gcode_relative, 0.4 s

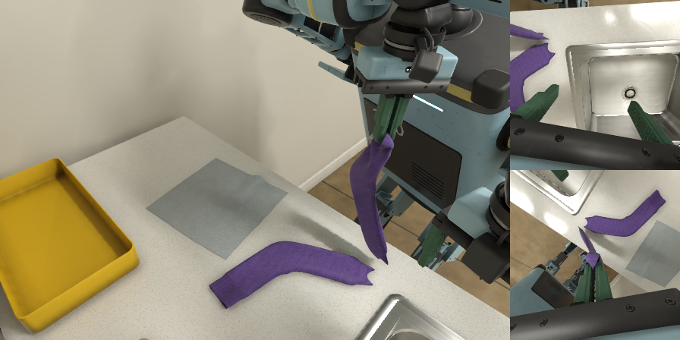R 326 108 1189, 2 2 -100, 90 -43 1, 4. L 372 321 1099, 0 0 -100, 0 100 0, 110. Base. Camera 694 385 1463, -36 -68 -64, -88 47 0

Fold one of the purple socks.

T1 G91 G1 X49.8 Y-8.5 Z-41.1 A2.5 B-3.8 C-0.2 S6.5
